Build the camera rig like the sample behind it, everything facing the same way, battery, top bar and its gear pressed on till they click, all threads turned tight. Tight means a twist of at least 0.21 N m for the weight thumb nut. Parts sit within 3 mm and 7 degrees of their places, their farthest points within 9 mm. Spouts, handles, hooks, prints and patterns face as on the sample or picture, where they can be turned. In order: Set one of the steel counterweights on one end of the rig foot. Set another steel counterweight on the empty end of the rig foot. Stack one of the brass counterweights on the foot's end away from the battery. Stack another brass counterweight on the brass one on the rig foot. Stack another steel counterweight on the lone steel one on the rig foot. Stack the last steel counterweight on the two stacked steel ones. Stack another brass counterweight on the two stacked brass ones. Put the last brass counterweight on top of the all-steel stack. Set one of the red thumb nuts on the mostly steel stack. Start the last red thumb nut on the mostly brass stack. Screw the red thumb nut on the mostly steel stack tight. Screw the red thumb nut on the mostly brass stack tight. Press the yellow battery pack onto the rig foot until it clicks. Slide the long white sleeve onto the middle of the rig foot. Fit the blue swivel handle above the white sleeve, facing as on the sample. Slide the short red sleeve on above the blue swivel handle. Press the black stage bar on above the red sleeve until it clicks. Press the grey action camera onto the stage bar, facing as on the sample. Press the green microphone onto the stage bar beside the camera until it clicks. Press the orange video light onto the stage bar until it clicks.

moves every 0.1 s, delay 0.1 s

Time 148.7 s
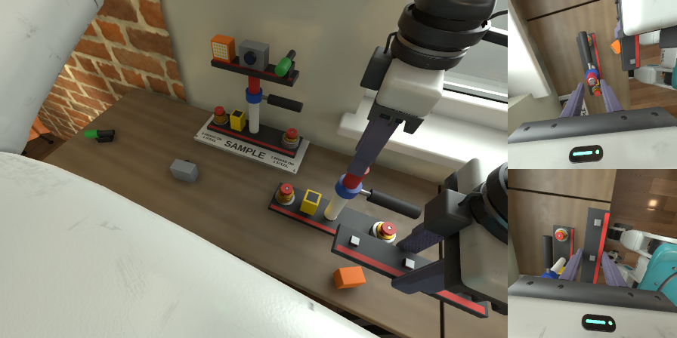C554 R555588270500600500457500410046e621530235 L543573307500600500452500412040e469504322 E528554

L457503521500518500500
R500499501 L449510523500523500500e449510512
R499496504 L447517522500526500500e446514509
R497491508 L447521520500527501500e446518506
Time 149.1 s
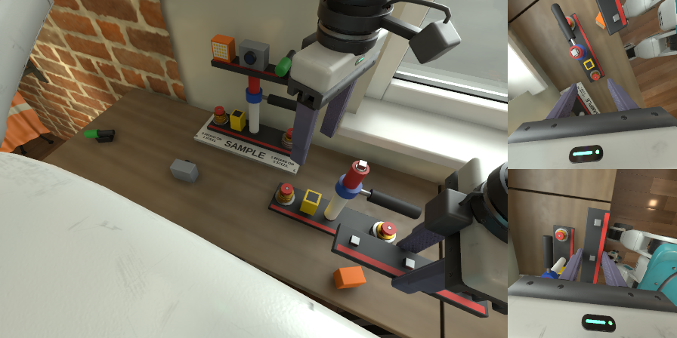C554 R555588270500600500457500410046e621530235 L523574317501600500427501431075e451506327 E528554

R494486514 L447525518500528501500e448522502
R492481519 L448526516500528501500e448521497
R491476525500499500500 L448527515500528501500e448520492
R490473530 L448527515500527501500e448519487
